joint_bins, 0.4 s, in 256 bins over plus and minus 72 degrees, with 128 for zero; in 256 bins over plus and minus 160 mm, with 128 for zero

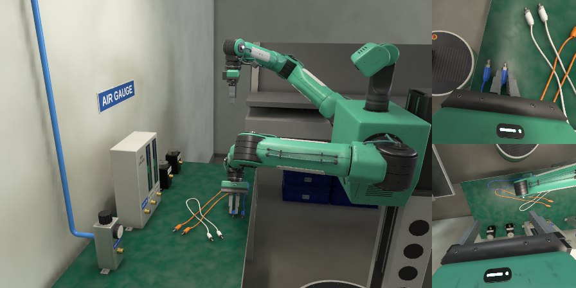R joints 127 44 -99 94 -62 105 -129, 554 -253 445, 0 0 -100, 0 100 0, 110. L joints 91 -10 -120 75 95 -93 -6, 526 -49 16, 0 53 -85, 100 1 0, 12. Torso joints 572. Camera 455 1135 734, 12 -93 -34, -99 -12 1

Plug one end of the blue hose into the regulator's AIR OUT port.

128 128 128 128 128 128 128 255 138 133 131 139 128 126 120 1 129
